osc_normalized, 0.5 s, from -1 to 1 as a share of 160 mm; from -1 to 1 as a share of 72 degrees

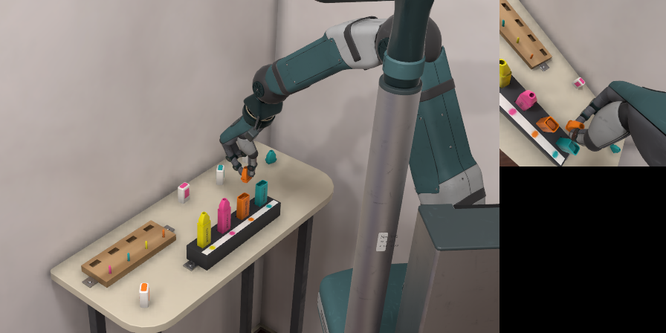R 476 297 135, -7 -26 -96, 64 73 -24, 1, tips 15 35 124, 16 58 125, 6 45 62. Base. Camera -905 455 1083, 82 -10 -56, -10 -99 3

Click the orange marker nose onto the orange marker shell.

[-0.125, 0.035, 0.062, 0.050, -0.003, -0.062, 0.99, 0.000, 0.000, 0.000, 0.000, 0.000, 0.000, 0.000, 0.000, 0.000, 0.000, 0.000, 0.000]
